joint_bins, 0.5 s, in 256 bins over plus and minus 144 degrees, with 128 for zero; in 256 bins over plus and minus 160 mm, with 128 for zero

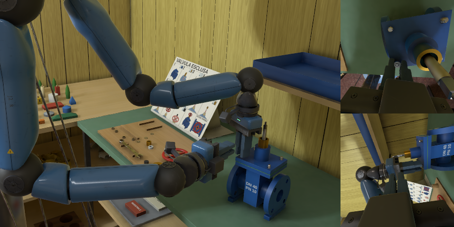R joints -7 -10 101 89 -40 2, 521 -16 1041, 68 73 0, 0 0 -100, 7. L joints -11 28 79 0 -107 38, 588 122 963, 0 0 -100, 46 -89 0, 14. Torso joints 771. Base. Camera 373 -938 1497, 0 93 -37, 100 1 2

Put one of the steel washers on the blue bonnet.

128 128 128 128 128 128 23 128 128 127 128 129 128 79 128 128 128 128
